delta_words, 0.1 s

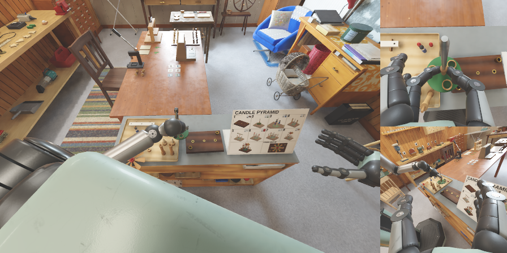R 401 390 170, -77 27 58, 63 14 76, 126, tips 0 -75 145, 23 74 147, 0 74 147, -23 74 147. L -64 662 444, 4 82 57, 100 1 -9, 8, tips 0 14 144, 23 -78 145, 0 -12 146, -23 -78 145. Base. Head 22 56. Camera 835, 0 83 56, 100 0 0

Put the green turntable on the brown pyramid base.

R right 0 L right 51 down 16 near 6 tipaway 2 cw 4 close 8t500484492i500500500m500526486r500500500 B500500500 E500499
